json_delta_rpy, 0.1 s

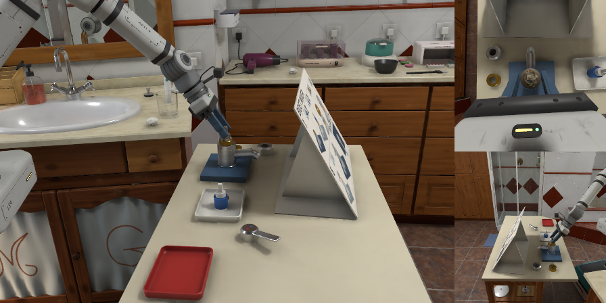R 718 136 128, 54 -13 -83, -24 -97 0, 45. Camera 589 -966 533, 11 91 -39, 99 -14 -4

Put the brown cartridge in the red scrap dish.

{}
